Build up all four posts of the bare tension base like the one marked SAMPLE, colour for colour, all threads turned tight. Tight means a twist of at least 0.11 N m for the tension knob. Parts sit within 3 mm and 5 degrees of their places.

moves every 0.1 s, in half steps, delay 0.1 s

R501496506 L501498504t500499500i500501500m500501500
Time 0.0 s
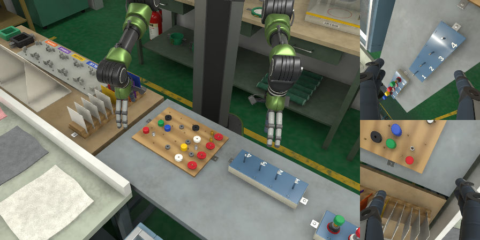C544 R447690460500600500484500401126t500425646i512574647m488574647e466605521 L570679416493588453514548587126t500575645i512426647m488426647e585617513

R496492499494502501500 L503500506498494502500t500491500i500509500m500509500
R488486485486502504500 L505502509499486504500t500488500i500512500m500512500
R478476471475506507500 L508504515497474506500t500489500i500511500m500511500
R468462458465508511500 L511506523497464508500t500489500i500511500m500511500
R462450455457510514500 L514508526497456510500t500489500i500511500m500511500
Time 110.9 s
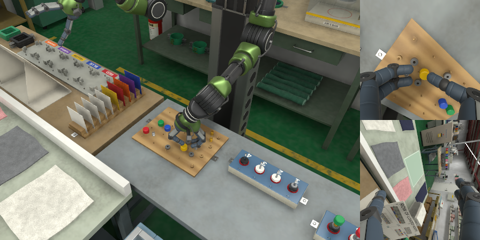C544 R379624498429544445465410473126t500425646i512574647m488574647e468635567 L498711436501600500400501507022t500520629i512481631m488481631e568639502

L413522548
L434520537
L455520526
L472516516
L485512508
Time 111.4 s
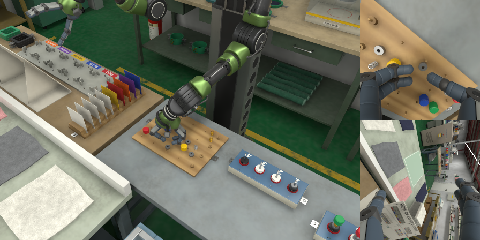C544 R379624498429544445465410473126t500425646i512574647m488574647e468635567 L485716443500600500400500510022t500520629i512481631m488481631e562637500

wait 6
L504500501
hold
hold
L502498500
hold
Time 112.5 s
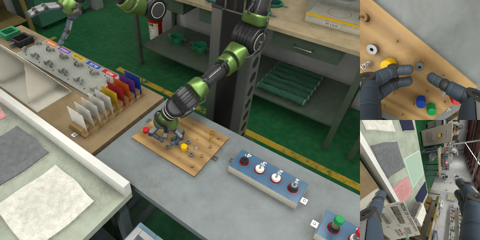C544 R379624498429544445465410473126t500425646i512574647m488574647e468635567 L484717443500600500400500510022t500520629i512481631m488481631e561637500

hold
L502522500
L502544502
L502552502
L502544502
hold
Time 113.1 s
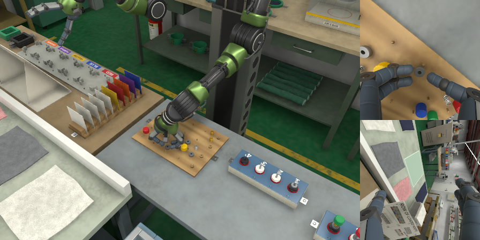C544 R379624498429544445465410473126t500425646i512574647m488574647e468635567 L484724443500600500400500510022t500520629i512481631m488481631e559636498

hold
L502502502
L502502502t500501501
hold
hold
hold
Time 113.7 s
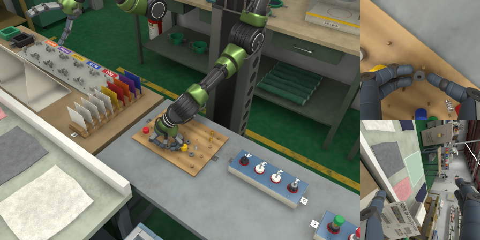C544 R379624498429544445465410473126t500425646i512574647m488574647e468635567 L484725443500600500400500510022t500520629i512481631m488481631e559636497

Lt500496501i500505500m500505500
hold
Lt500496501i500505500m500505500
L504502501t500496500i500505500m500505500
Lt500501500i500505500m500500499
Lt500501500i500502500
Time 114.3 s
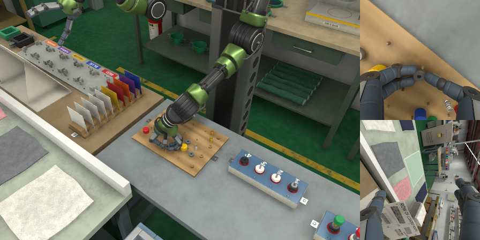C544 R379624498429544445465410473126t500425646i512574647m488574647e468635567 L483725443499600500400499510013t500516629i512487631m488485631e559636497

Lt500498499i500501499m500502499
hold
L502488502i500500499
L504466501
L517442494
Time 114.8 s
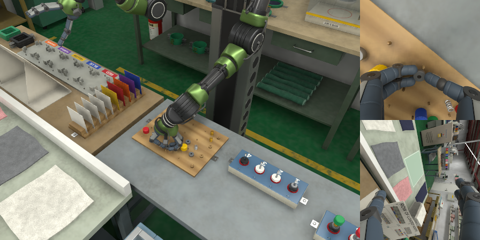C544 R379625498429544445465410473126t500425646i512574647m488574647e468635567 L484723443500600500400500510013t500516629i512487630m488486631e559636498

L546426482500496500500
L578428468500490500500m500502499
L605444456500484500500
L618462448500480498500
L626476445500478498500
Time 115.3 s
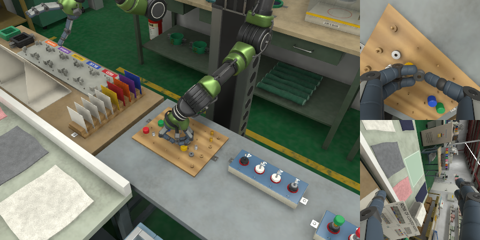C544 R379624498429544445465410473126t500425646i512574647m488574647e468635567 L498711436499600500400499503013t500516629i512487630m488486631e569639503

L628482443500478498500
L628484443500478500500
L628484445500478500500
L628482445500478500500
L628484445500478498500
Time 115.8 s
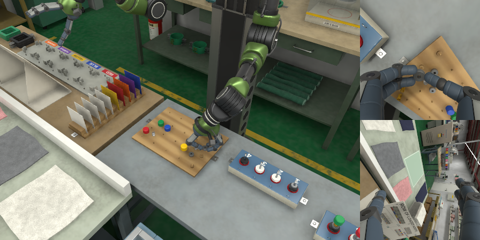C544 R379624498429544445465410473126t500425646i512574647m488574647e468635567 L521708426499600500401499489013t500516629i512487630m488486631e575640506

L628484445500478498500
L628484445500478498500
L628484443500478498500
L628484443500478498500
L628484445500478498500
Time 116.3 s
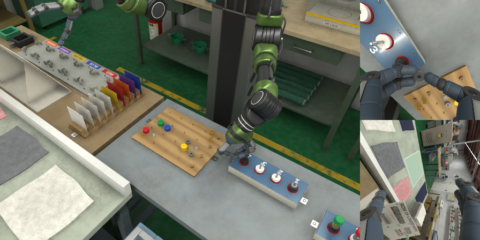C544 R379624498429544445465410473126t500425646i512574647m488574647e468635567 L547705415499600500404500473013t500516629i512487630m488486631e579640505

L624484447500480498500
L617486450500480498500
L603490456500486498500
L588496462500490500500
L567500471
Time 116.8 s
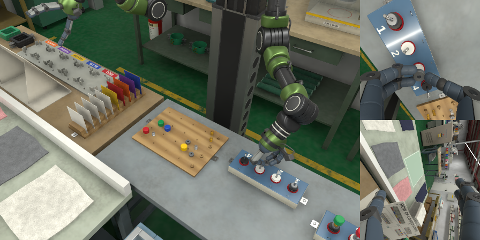C544 R379624498429544445465410473126t500425646i512574647m488574647e468635567 L572703403500600500408500460013t500516629i512487630m488486631e583638496

L548504482
L531506490
L517506494498500498500
hold
hold
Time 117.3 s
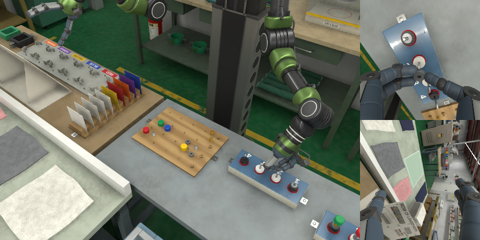C544 R379624498429544445465410473126t500425646i512574647m488574647e468635567 L579704400500600500408500460013t500516629i512487630m488486631e585637493

L502500502
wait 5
L499498504
hold
hold
hold
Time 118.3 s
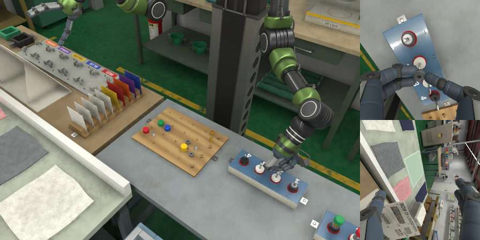C544 R379624498429544445465410473126t500425646i512574647m488574647e468635567 L579704400500600500408500460013t500516629i512487630m488486631e585637493

hold
L500504502
L500510502
L500516502
L500522502
L500540502
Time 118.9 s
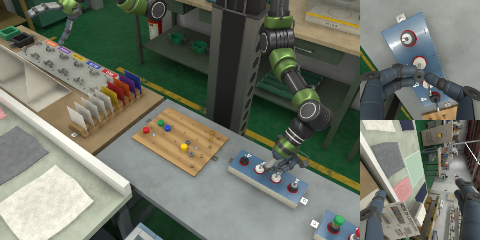C544 R379624498429544445465410473126t500425646i512574647m488574647e468635567 L579707401500600500408500460013t500516629i512487630m488486631e585637493

L500554502
L500550502
L500534502500500500500
L500518502
L500506502
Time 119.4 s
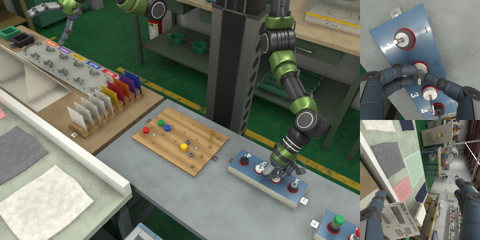C544 R379624498429544445465410473126t500425646i512574647m488574647e468635567 L579715400500600500408500460012t500516629i512487630m488486630e585637491

hold
hold
Lt500499500m500502499
Lm500501500
Lt500501500i500499500m500499500
Lt500502500i500497500m500498500
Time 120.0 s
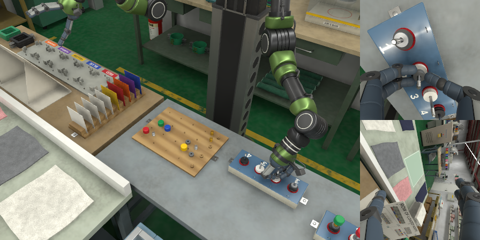C544 R379624498429544445465410473126t500425646i512574647m488574647e468635567 L579715400500600500408500460013t500516629i512487630m488486631e585637491

Lt500503500i500497500m500497500
hold
Lt500501500i500497500m500498500
Li500498500
L500494502
L500474502
L498448502
